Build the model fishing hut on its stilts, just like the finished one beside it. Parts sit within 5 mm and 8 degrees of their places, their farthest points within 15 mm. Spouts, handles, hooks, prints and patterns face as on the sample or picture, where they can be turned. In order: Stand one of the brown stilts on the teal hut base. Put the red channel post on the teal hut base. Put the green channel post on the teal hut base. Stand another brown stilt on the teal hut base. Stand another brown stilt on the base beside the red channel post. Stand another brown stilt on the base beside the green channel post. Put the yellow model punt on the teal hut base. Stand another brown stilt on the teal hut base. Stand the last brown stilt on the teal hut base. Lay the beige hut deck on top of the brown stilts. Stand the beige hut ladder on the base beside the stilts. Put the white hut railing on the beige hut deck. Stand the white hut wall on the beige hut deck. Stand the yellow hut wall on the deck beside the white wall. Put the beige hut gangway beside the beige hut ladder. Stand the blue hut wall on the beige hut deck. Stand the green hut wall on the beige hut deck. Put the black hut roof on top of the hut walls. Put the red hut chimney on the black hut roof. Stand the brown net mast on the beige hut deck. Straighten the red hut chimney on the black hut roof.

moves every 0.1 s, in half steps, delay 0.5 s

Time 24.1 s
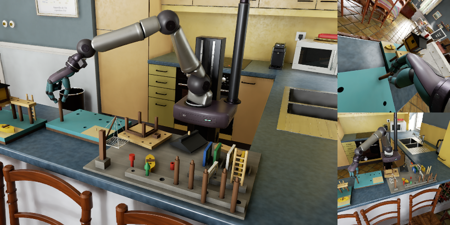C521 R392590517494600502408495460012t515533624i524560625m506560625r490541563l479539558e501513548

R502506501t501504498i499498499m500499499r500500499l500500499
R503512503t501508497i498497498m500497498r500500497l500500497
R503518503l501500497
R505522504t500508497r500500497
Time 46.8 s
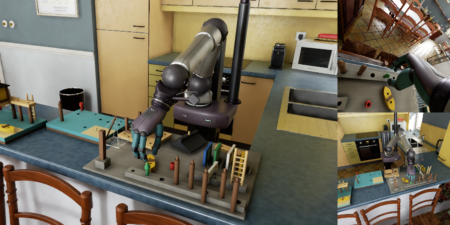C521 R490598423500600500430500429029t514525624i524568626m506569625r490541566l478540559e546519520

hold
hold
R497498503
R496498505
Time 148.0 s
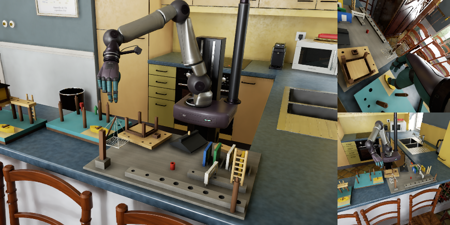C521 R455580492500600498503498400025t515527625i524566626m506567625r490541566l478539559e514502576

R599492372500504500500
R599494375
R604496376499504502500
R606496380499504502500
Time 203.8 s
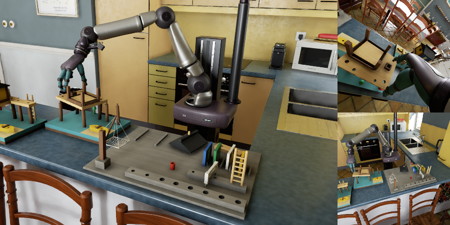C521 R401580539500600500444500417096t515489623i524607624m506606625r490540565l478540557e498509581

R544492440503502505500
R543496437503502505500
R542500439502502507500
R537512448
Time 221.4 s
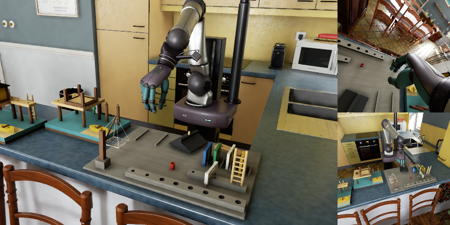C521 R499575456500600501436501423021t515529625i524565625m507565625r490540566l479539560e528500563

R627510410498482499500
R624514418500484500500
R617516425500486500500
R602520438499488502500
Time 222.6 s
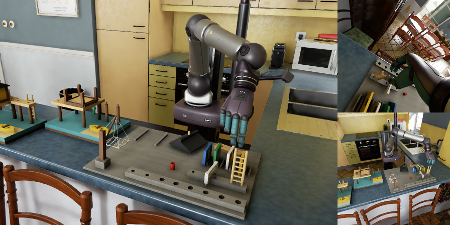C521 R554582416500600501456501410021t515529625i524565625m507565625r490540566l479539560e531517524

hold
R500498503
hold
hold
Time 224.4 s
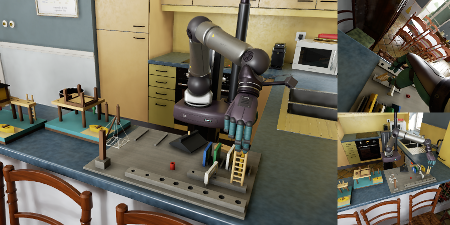C521 R555584415500600500457500410021t515529625i524565625m507565625r490540566l479539560e532517523

R496514505500502500500
R496530505e495506491
R496542505500504500500e496508489
R496544505e496510489
R497542503t500506500i500495500m500495500
R499530504
R500518503t500506500i500494500m500495500
Rt500505500i500494500m500495500
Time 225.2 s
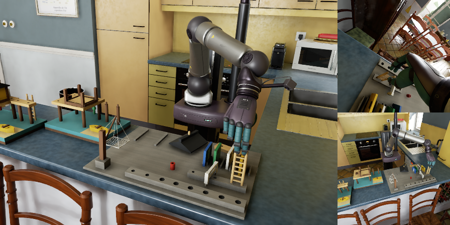C521 R554587415500600500456500410021t515529625i524565625m507565625r490540566l479539560e532517523

Rt500505500i500494500m500495500
Rt500505500i500494500m500495500
R497498503t500505500i500494500m500495500
Rm500495500
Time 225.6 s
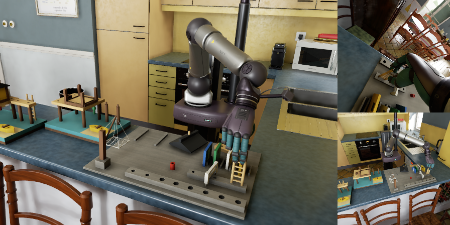C521 R554594415500600500455500411013t515533625i524561626m507562625r490540566l479539560e531519521

Rt500505498i499497498m499499499
Rt501510496i498496498m499498498r500500498l500501498
Rt501515494i498495497m499496497r500500497l501500497
Rl501501497
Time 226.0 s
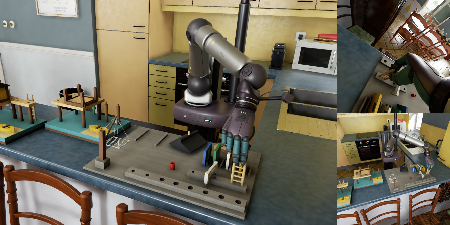C521 R554595415500600500455500411001t515539625i524554626m507555625r490540566l479539560e531519521

Rt501512496i499493497m500494497r500500497l501501497
Rr500500497
Rl500500498
R500492503r500500497l500500498
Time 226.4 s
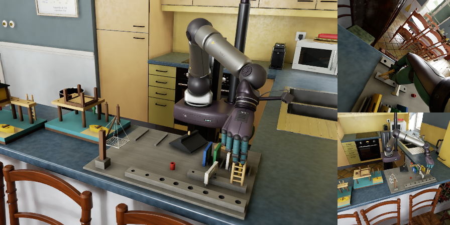C521 R554595415500600500455500411000t515540624i524553626m506555625r490540565l478539559e531519521

R500484503
R499470504r500501497l500501498
R497456507
R489444520
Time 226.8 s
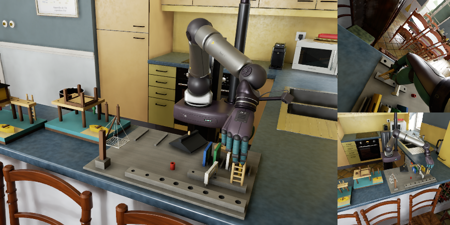C521 R554595415500600500455500411000t515541624i524553625m507554625r490540562l479540555e531519521

R476436539t502511496r500501498l500501498
R459434567
R443442593
R429450610r499502499
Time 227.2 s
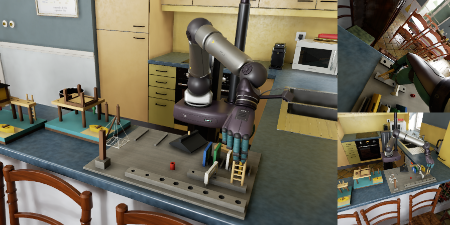C521 R554592415500600500455500411000t515541624i524553625m507554625r490541558l478541553e531518522

R419460622500498500500
R411468629
R403474632
R400480633
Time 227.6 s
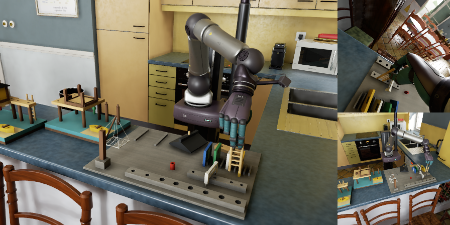C521 R551583420500600500455500411000t515541624i524553625m507554625r490541556l478542551e530513528

R397484630
R394488628
R391492625
R389496624
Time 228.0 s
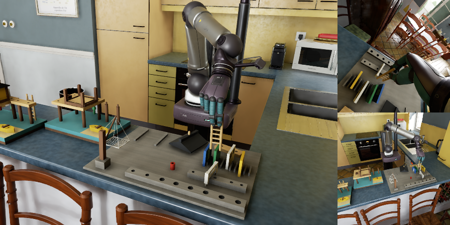C521 R536575442500600500456500410000t515541624i524553625m507554625r490543556l478542551e529501557

R387498620
R384500617
R381502615
R378506612
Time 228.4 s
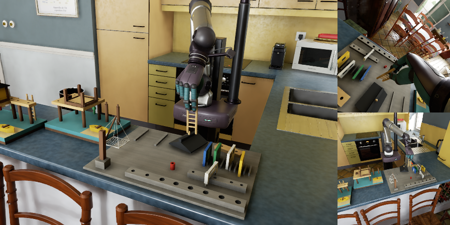C521 R518573464500600500456500410000t515541624i524553625m507554625r490543556l478542551e542498577

R378508609
R375512607502498501500
R373516603
R375522597
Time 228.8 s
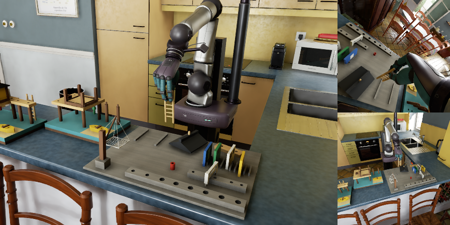C521 R499573484500600500456500410000t515541624i524553625m507554625r490543556l478542551e552499584

R380524591
R392528579
R407530566
R427532552
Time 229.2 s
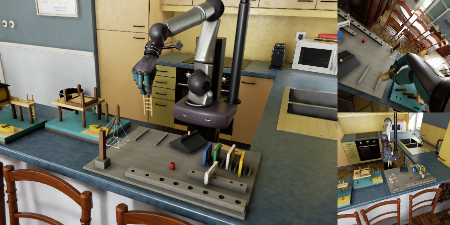C521 R481574500501600500456500410000t515541624i524553625m507554625r490543556l478542551e552498584

R447532537
R468528523
R484520513
R493512505
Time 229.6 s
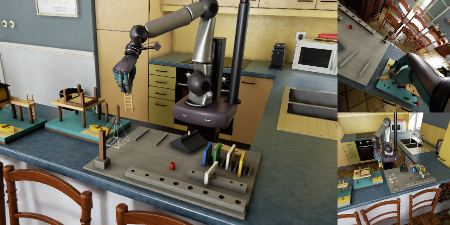C521 R458579517500600500457500410000t515541624i524553625m507554625r490543556l478542551e541498577

hold
hold
hold
hold
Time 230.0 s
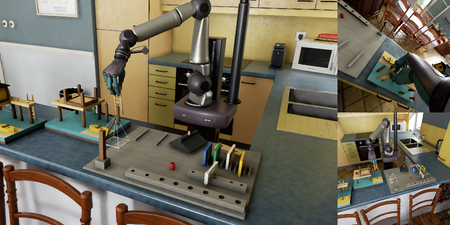C521 R450583523500600500457500410000t515541624i524553625m507554625r490543556l478542551e536498574

hold
hold
hold
R503500500
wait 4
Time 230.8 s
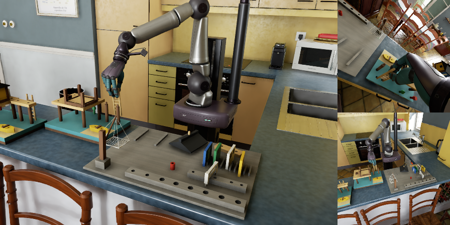C521 R449585523500600500457500410000t515541624i524553625m507554625r490543556l478542551e535498574

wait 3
R502502501497502500500
R503506503495504503500t503510496m499493496
R503510503491508508500
R503512503490510510500
R502514504491512508500
R502514504494510508500
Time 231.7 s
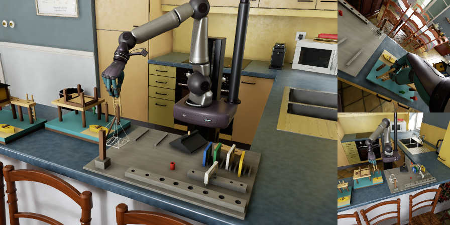C521 R449585523500600500457500410000t515541624i524553625m507554625r490543556l478542551e535498574

R502514504
R502514504497504503500
R502514501t502511497m499495498
R500514503
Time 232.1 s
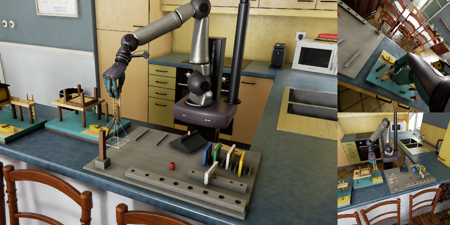C521 R450587523496600496453494412000t516541624i524553625m507554624r490543556l478542551e537498575

R500512500
R500512500
R500512500
R502514501
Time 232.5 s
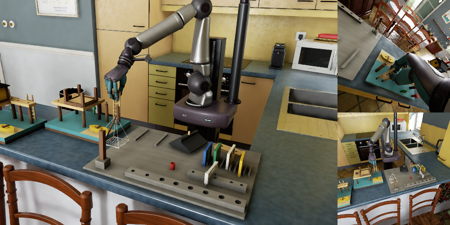C521 R450589523493600493450491414000t516541624i524553625m507554624r490543556l478542551e537498575

R500514503
R500512503
R499508502
R500504500
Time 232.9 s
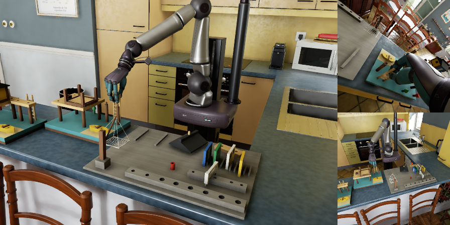C521 R450591523493600493449491414000t515541624i524553625m506554625r490543556l478542551e537498575

hold
R502502501
hold
hold
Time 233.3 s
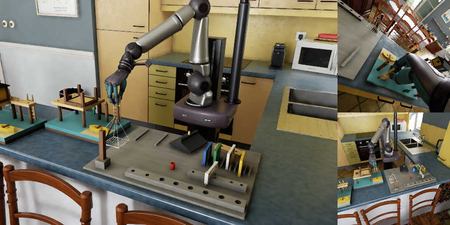C521 R450594523493600493449491414000t515541624i524553625m506554625r490543556l478542551e535498574

Rt501508497i498495498
Rt500503499i499498499m500498499
R500500500t500499500i500501500m500501500
Rt500497500i501503500m500504500
Rt501495500i501505500m500505500
R502500501t501489500i501511500m500510500r500498504l500498504
Ri500509500m500507500r500499504l500499503
